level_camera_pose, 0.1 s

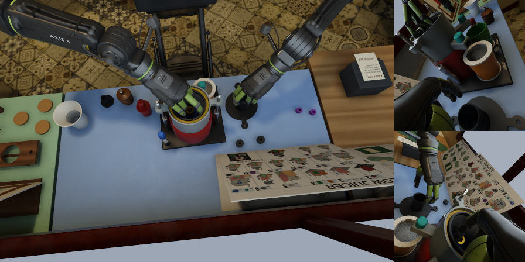R -56 549 269, 12 99 5, 87 -8 -49, 87, tips 15 -16 122, 22 55 122, 1 118 123, -11 51 116, -28 82 110. L 159 647 327, 0 100 0, 84 0 55, 69, tips 14 -5 124, 23 -88 126, 6 -89 125, -10 -41 66, -21 -39 60. Base. Camera 1513, -2 96 29, 100 2 0
R486637317512599505587492451087t500500500i500500500m500500500r500500500l500500500 L540662332500600500584500555069t500500500i500500500m500500500r500500500l500500500 B500500500

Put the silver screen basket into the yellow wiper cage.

R486637317512599505587492451096t500504502i500538504m502491502r500537505l501517496
